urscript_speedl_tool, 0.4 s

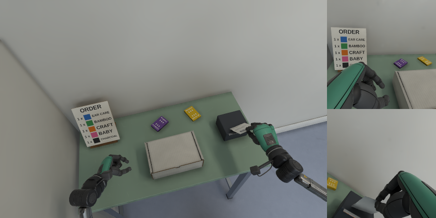R 289 765 426, -17 73 66, -18 -68 71, 0, tips 15 38 124, 17 48 125, 7 45 63, -10 43 56, -22 42 51. L -211 778 295, 60 76 25, 38 1 -93, 7, tips 15 -31 124, 15 -62 125, 6 -44 75, -10 -40 66, -21 -39 60. Base. Camera 933, -7 81 58, 100 8 0

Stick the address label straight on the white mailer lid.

speedl(in_tool([0.000, 0.045, -0.075, 0.00, 0.00, 0.00]), a=5) # right
rq_move(255) # right
set_thumb([0.000, 0.000, 0.000]) # right
set_index([0.000, 0.000, 0.000]) # right
set_middle([0.000, 0.000, 0.000]) # right
set_ring([0.000, 0.000, 0.000]) # right
set_little([0.000, 0.000, 0.000]) # right
speedl(in_tool([0.000, 0.000, 0.000, 0.00, 0.00, 0.00]), a=5) # left
rq_move(235) # left
set_thumb([0.000, 0.000, 0.000]) # left
set_index([0.000, 0.000, 0.000]) # left
set_middle([0.000, 0.000, 0.000]) # left
set_ring([0.000, 0.000, 0.000]) # left
set_little([0.000, 0.000, 0.000]) # left
set_base([0.000, 0.000, 0.000])
